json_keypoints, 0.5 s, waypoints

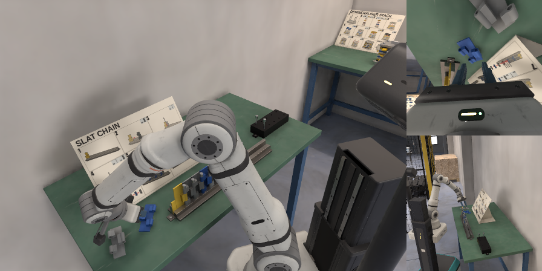R 414 -258 76, -31 -50 -80, 82 -57 4, 36. Base. Camera 298 369 782, -15 -80 -58, -97 23 -6
{"arm": {"points": [451.8, -197.7, 172.3, 391.3, -242.2, 74.7, 437.1, -274.0, 76.7]}, "base": [0.0, 0.0, 0.000]}

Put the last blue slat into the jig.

{"arm": {"points": [435.7, -181.0, 158.4, 388.0, -246.4, 65.5, 441.6, -261.8, 65.6]}, "base": [0.2, 0.0, 0.000]}
